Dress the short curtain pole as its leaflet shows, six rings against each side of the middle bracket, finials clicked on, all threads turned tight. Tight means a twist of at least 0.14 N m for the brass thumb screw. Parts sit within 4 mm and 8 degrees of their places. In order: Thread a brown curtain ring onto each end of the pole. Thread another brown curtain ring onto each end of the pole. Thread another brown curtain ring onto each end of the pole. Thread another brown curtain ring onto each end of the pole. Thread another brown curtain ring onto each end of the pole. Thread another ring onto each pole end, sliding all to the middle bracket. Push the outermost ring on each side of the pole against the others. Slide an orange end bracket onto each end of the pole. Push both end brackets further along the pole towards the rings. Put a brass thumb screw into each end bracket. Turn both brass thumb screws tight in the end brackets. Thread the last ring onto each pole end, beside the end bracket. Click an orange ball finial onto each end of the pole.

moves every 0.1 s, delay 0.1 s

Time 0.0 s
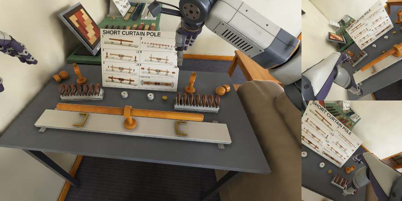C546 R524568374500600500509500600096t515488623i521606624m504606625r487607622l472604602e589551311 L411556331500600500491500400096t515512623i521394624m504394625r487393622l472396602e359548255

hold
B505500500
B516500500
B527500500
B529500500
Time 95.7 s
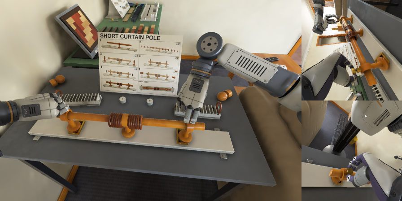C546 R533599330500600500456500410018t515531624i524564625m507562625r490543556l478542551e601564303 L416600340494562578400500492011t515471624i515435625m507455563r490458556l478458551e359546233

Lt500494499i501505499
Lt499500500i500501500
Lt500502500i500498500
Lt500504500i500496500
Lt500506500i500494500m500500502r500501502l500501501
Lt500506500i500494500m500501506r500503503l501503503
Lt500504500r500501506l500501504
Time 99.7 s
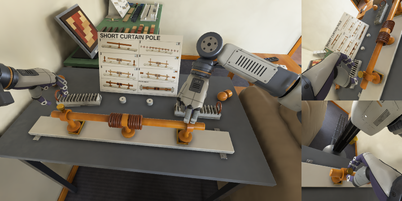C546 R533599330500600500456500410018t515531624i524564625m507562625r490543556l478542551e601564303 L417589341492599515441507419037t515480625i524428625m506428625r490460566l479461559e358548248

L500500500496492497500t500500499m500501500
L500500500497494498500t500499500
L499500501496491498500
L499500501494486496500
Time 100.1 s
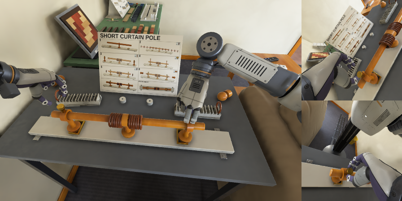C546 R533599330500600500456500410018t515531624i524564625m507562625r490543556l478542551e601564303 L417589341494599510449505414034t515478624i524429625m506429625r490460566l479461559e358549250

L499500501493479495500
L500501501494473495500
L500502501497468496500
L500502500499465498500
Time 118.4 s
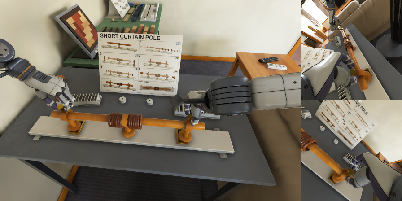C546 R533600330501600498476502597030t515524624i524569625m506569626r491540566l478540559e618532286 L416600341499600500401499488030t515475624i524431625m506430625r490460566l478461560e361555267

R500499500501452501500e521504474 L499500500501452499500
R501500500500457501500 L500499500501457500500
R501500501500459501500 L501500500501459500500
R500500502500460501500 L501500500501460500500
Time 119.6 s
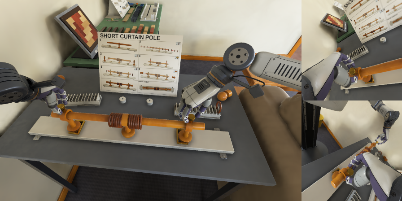C546 R533600330500600500408500460030t515524624i524569625m506569626r491540566l479539560e618551290 L417600341500600500528500404030t515475624i524431626m506430625r490460566l478461560e360553259

R500501500500437500500t500505500i500495500m500494500 L500499501500437501500t500495500i500506500m500505500
R500500500500457499500i500495500m500494500 L500500500499457501500t500496500i500506500m500506500
R500500500500485499500t500502499i500498499m500498499e488497509 L500500500499485501500t500499500i500501500m500502500
R500500500501521498500t500508498i499497499m500499499r500500499l500500498 L500500499499521501500t501495498i500501499m500504498r500499499l501500499
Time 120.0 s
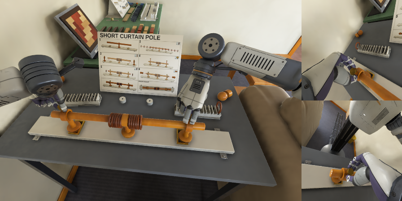C546 R533600330499600500453499412019t515529625i524564626m506562626r491540566l479539560e603553302 L416600341500600500582500443020t514472625i524437626m506438626r490460566l478461560e368559281

R501500499501547499500t500513496i499496498m500497497r500500497l500500497e534495474 L500501499499547501500t502490497i499502498m500505497r500500497l500500497
R501500500500561499500i499495499m500496498l501500497 L500500498499561500500t502487496i499505498m500505497l501500497
R501500500500564500500t502511497i499494498m500495498r500500497l501500497 L500500498500564500500t500489497r500500497
R500500500500560501500r499500497e535492462 L500500499501560500500r500500497l501499498
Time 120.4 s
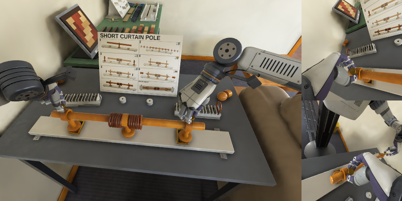C546 R533600330501600500408501461018t514531624i524564625m506564625r491540563l479539556e616552292 L416600341499600499527499404018t516470624i524436625m506438625r490460563l479460557e360554262

R500499500501554501500l500500498 L500499500501554499500m500506498l500500498
R500499500501550501500r500500497l500500498e519480473 L500499500500550499500r500500497l500500498
R500499500501547500500 L500499500500547499500r500500497l500500498
R500499500500545501500i499494499r500501497l500501498 L500499500501545499500
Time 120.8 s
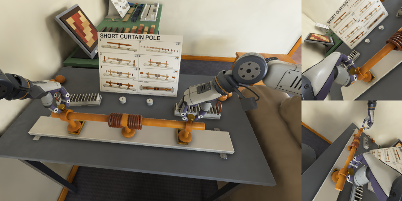C546 R533600330501600500402501521018t515531624i524564625m506563625r490540560l479539554e623548283 L416600341499600499468499405018t516470624i524436625m506438625r490460560l479460555e358551253

R500499500500543501500 L500499500501544499500r500499498l500499498
R500500500500544501500e500498499 L500500500500545499500
R500500500500545500500r500501498l500501499 L500500500500546499500
R499500501500548500500 L500500500499548499500t499491498r500499499l500499498
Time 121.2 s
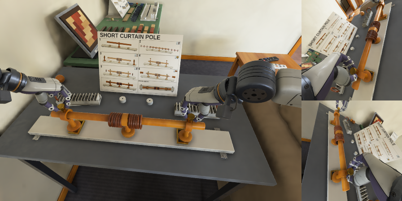C546 R533600330500600499429501571018t515531624i524564626m506563625r490541558l479540553e626543279 L416600341499600500421500439018t516470624i524436625m506438625r490459558l478459552e359552254

R499499501500552499500 L500500499500552500500e508510538
R499499501500556499500t502511497r499502499l500501499 L500500499500555500500
R500500501500561500500 L500499500500560500500r499499499
R500500501501564500500 L500500500499564500500e523510555
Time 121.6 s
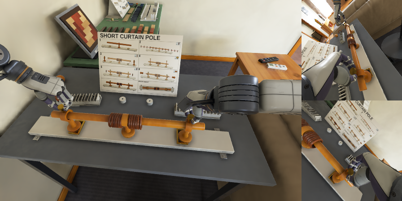C546 R533600330500600499490501600018t515530624i524563625m506563625r490542556l478541551e619543287 L416600341500600501400500502018t514470624i524437625m506438626r490459557l478458551e362556268

R499500501500567499500e442481546 L500500500499567500500
R499500501500564498500t502509498i499496499m500497499e436460537 L499499500499564501500t501492498i499504499m500505498r500499499
R500499501500546498500t501504500i500499500m500499500e452457521 L499499499500545501500t500497499i500501499m500502499r500499500
R501499501500524498500t501499500i500501500m500501500e473472508 L499499499500522501500t500501500i500499500m500499500r500501500
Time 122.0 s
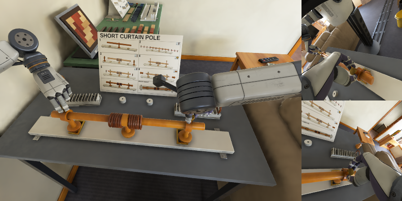C546 R533600330499600501571500571019t513529624i524563625m506563625r490543556l478542551e595532305 L417600341501600500439500580018t515471624i524436625m506438625r490457556l478458551e373559290

Rt501498500i500504500m500503500 Lt499503500i500497500m500497500r500501500
R501500500t502496499i500506500m500505500 Lt499504500i500495500m500495500
R500500500499500500500m500505500 L500500501500500500500t500503500i500496500
Lm500497500
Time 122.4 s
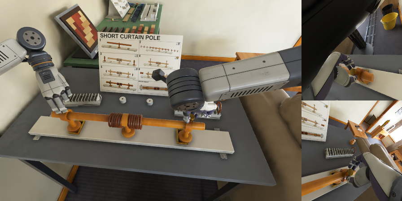C546 R533600330500600500575500566028t515525624i524568625m506567625r490543556l478542551e593530305 L416600341500600500444500583027t514475624i524432625m506433626r490458556l478458551e373559291

R500500500r500499502l500499501 Lm500497500r500500502l500501501
R500500500500498500500i500501500m500501500r500498506l501498505 L500500499500498500500r500500504l500501503
R501500500500480500500r500499504l500499504 L501500499500480500500r500501503l501503504
R500500500500457500500t500500501r501497504l501498504e534498479 L500500500500457500500i500499501r500501506l501502505
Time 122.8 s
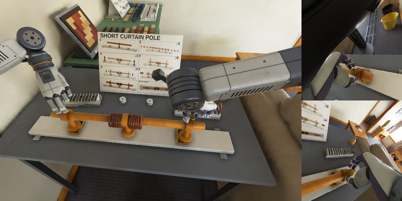C546 R533600330500600500574500568030t515524624i524569625m506569625r490541559l478540554e593530305 L416600341500600500442500581029t515475624i524432625m506431626r490459559l478459552e373559291

R500500499500439500500r501498504l501498503e549499466 L499500499500439500500
R500499498500434500500l501499503 L500499499500434500500r500500504
R501500498500436500500r500500502e555509454 L500499499500436499500r500500502l500500502
R501500500500440501500r499500502l500500501e543508457 L501499500501440499500r500500502
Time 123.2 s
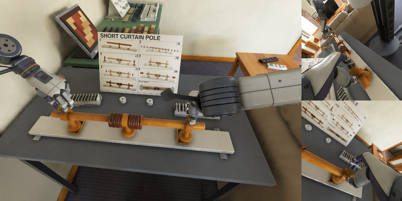C546 R533600330501600499507501600030t515524625i524569625m506569625r491539564l479538558e609530295 L416600341499600500402499519030t515476624i524431626m506430626r490460564l479461557e365558277

R500500501500445501500l500500501e533502463 L500500500501445499500r500500502l500500502
R500499501500452501500r500501501l500500501 L500500500501452499500
R500499500500458501500r500501501 L500500500501457499500
R500500500500460501500e508502490 L500500500500460500500
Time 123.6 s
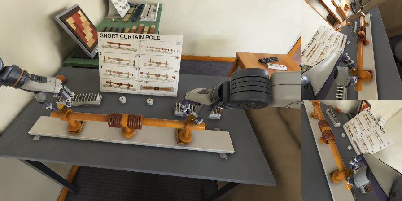C546 R533600330502600499437502577030t515524625i524569625m506569625r490540565l479539559e623532280 L416600341500600500416500446030t515476624i524431626m506430626r490460566l478461559e359553257

R500500501500461502500 L500500500500461500500
R500500501501461501500e504521502 L500500500500461500500
R500499501501462501500e503538507 L500500500501462500500
R500500500500459500500e499547513 L501500500501460500500
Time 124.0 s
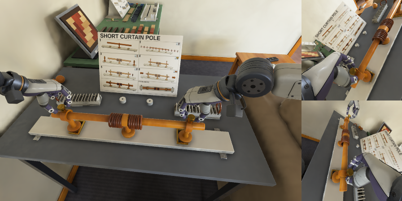C546 R533600330501600500409501542030t515524625i524569625m506569625r490540566l479539559e624535279 L416600341499600500447499415030t515476624i524431626m506430626r490460566l478461559e359551252

R500501501499455500500e491547520 L501500500500456500500
R500501501500451500500 L501500501500451500500
R500501501500446500500 L500500502500446500500
R500500500500441500500t500504500i500497500m500498501 L500500501500440500500t500498500i500504500m500503500e510514550
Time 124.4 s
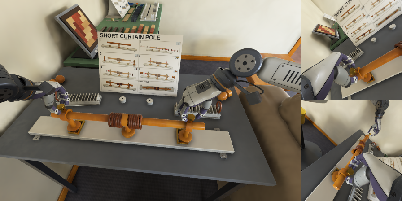C546 R533600330500600500403501475030t515524625i524570625m506569625r490540566l479539559e619552289 L417600341500600500513500401030t515476624i524431626m506430626r490460566l478461559e359553258

R499500500500436500500t500506500i500495500m500490501 L499500501500436500500t500495500i500507500m500506500
R499500501500435500500t500506500i500495500m500495500 L500500501500435501500e524514567
R499500501500451499500t500506500i500494500m500494500 L500500501500451501500t500495500i500507500m500506500
Rt500500499i500494500m500499499 Lt500496500i500502500m500506500
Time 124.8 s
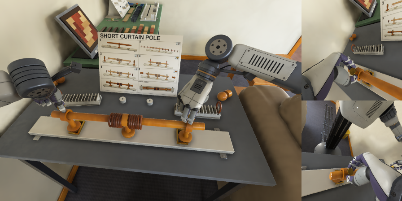C546 R533600330499600500449499414020t515529625i524565626m506563626r490540566l479539559e604554301 L417600341501600501579500439020t514472625i524437626m506436626r490460566l478461559e367558279

R501500499500511499500t500504499i500498499m500497499 L500500498499510501500t501496499i500503499m500502499
R501501499500541499500t500508497i499496498m500495498r500500498l500501499e530498477 L500500498499540501500t502491497i499503498m500503497r500500498l501499499
R502501500500559499500t501514496i499496498m500494498r500500497l501500497 L500500498499559501500t502488496i499505498m500504497r500500497l501499497
R501500500500564499500l501501497e543492461 L500500499499564500500
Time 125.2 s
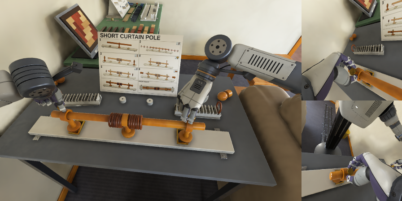C546 R533600330500600500428500430018t514530624i524564625m506562625r490540565l478539559e607554299 L416600341500600500561500421018t516471624i524438626m506437625r490460565l479461558e365557276

R500500500500561500500i499495499r500500497 L500499499500562500500t500489497i499507498m500506498r500500497
R500499500501557501500t503511497r500500497l501501498 L500499499501557499500t499490498r500500497l500500498
R499500499501552501500l500500498e523482470 L500499499501552499500l500500498
R499500499501548501500r500500497l500500498 L499499500500548499500r500500497l500500498
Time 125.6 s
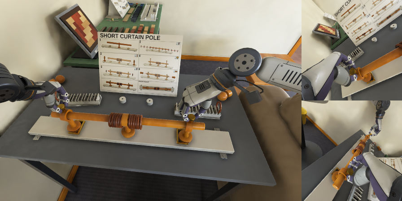C546 R533600330501600500400501501017t514530624i524564625m506561625r490540561l479540555e621552286 L417600341499600499488499401018t516470624i524438626m506437625r490460561l479460555e359552256

R499499499500545501500 L499500500500546499500l500499498
R499500500500545500500r500501497l500501498 L499500501500545499500
R499500500500544500500e500482497 L500500501501545499500t500490497r500499497l500499498
R499500500501544500500 L500499501501544499500
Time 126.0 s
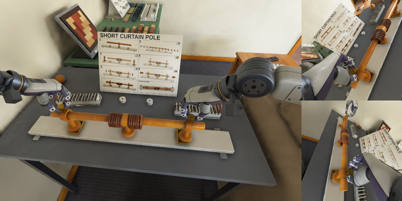C546 R533600330500600499422501563017t514530624i524563625m506561625r490541558l478541553e626543279 L416600341499600500428499430018t515470624i524438625m506437625r490459559l478459553e359552254

R499500500501544500500t503512497r500501498l500501498 L500499500500544499500
R499500500500548500500 L500500500500548500500
R499500500500553500500 L500500501500553500500m500505498r499499499l500499499e511510543
R499500500500558499500r499502499 L500500501500559500500
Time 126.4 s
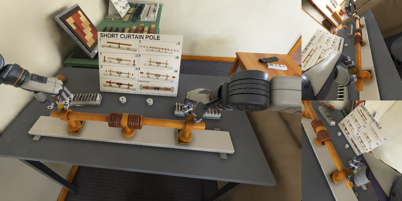C546 R533600330500600499465501594017t514530624i524563625m506561625r490541556l478542551e623541282 L416600341499600501403500476018t515471624i524439625m506437625r490459557l478459552e360554262

R498500501500563499500e450491549 L500500501499563500500
R498500501500566499500e442490549 L500500501499566500500
R498500501500567499500e436472542 L500500501500567500500e527506554
R499500501500554498500t502506498i500498499m500498499e444464527 L500499501500554500500t500494498i500503499m500502499
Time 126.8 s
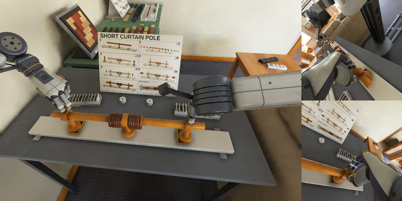C546 R533600330498600499544502590017t514530624i524563625m506561625r490543556l478542551e607539298 L416600341501600500417500555018t515471624i524439625m507437625r490458556l478458551e367559281

R500499501501532498500t501500500i500501500m500500501e465467512 L500499500500531501500t499500500i499500500m499500500
Rt501498500i500503500m500502500 Lt500502500i500498500m500498500
Rt501497500i500505500m500504500 Lt500504500i500496500m500496500
R500500501t502495500i500505500m500508499r500499502l500499501 Lt500505500i500493500m501494500r500501502l500501501
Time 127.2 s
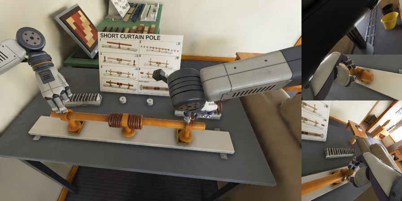C546 R533600330499600500575500566022t513527624i524564625m506562626r490543556l478542551e593528305 L417600341501600500443500583021t516473624i524437626m506436625r490458556l478458551e373559291

Ri500504500r501496504l501497503 Lm500495500r501503503l501503503
Rt501498500m500504500r500499505l501498505 Lt500501500r500501506l500501504
Rt501500500r500499503 Ll501501506
Rt500501500r500501505l500500502 Lt500499500r500500504l501501505
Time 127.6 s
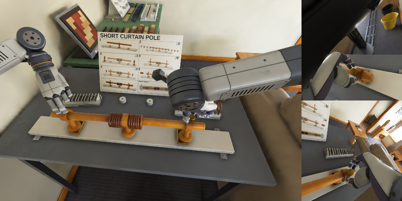C546 R533600330500600500575500566031t515523624i524569625m506570625r490541560l479539555e593528305 L416600341500600500443500582031t515476624i524431626m507430625r490460561l478460554e373559291

R500501500500496500500l500500502 L500501500500497500500r500500502
R500501500500476500500e517497489 L500501501500476500500r500500502l500500502
R500501500500453500500r500500502 L500501500500453500500r500500502
R500500499500437500500l500500502e552501464 L500500499500437500500r500500502l500500501
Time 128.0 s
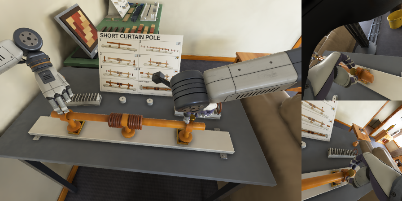C546 R533600330500600500562500579030t515524624i524569625m506570625r490541564l478539557e595528303 L417600341500600500429500571030t515476624i524430626m506430625r490460564l479461559e372559289

R500499498500434500500 L500499498500434500500
R501499499500436500500r500499501e553509455 L500499499500436499500r500500501
R501499500501440500500l501500501e543505457 L500500500501440499500
R501499500501446501500 L500500501501446499500
